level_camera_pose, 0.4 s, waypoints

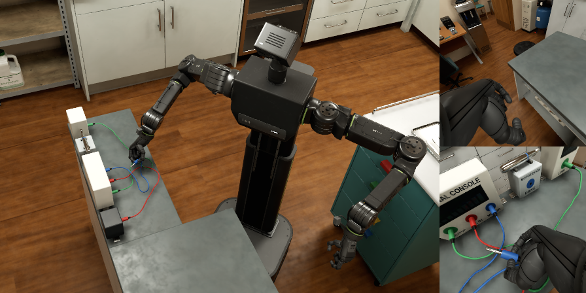R -236 1621 1334, 11 65 -75, -77 54 35, 2, tips 13 28 90, 16 47 92, 6 38 53, -9 36 47, -18 35 43. L 473 1468 838, -46 85 24, -15 -34 93, 18, tips 13 -18 90, 14 -61 92, 5 -36 62, -9 -34 55, -18 -33 50. Base. Camera 1670, 5 74 67, 100 -7 0
R441905583511565425423554535002t500500500i500500500m500500500r500500500l500500500 L618867460454585524485466593018t500500500i500500500m500500500r500500500l500500500 B500500500

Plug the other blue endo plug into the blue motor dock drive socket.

R419908603495564423453566558000t505525483i505477481l501499500 Lm500499500
